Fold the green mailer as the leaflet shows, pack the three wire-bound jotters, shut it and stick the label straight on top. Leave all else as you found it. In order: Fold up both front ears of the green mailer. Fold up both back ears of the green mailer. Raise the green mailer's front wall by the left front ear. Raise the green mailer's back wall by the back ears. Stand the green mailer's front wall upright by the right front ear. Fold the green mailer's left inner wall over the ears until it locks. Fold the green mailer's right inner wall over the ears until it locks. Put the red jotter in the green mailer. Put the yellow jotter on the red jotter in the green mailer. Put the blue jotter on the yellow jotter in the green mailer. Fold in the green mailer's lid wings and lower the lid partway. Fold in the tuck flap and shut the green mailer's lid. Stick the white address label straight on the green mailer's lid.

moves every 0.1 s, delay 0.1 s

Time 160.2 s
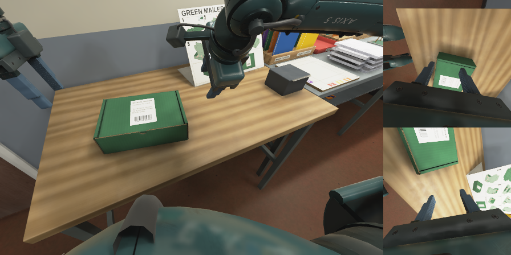C546 R508551342487582555482443580060e589513314 L419553326514599503478501598060e378507258 E486546

hold
hold
hold
hold
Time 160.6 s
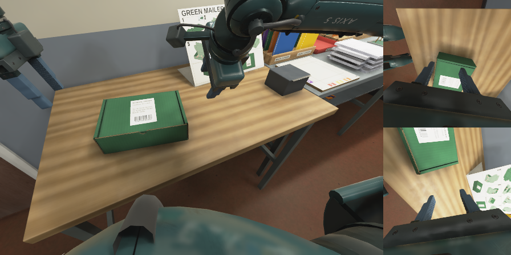C546 R508551342487582555482443580060e589513314 L419553326514599502478501598060e378507258 E486546

hold
hold
hold
hold
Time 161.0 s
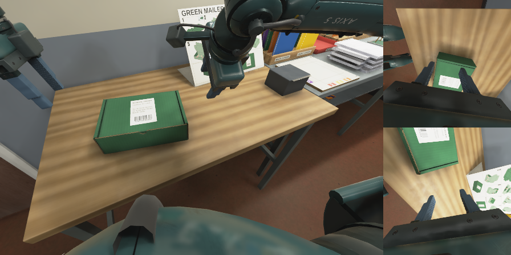C546 R508551342487582555482443580060e589513314 L419553326514599502478501598060e378507258 E486546

done
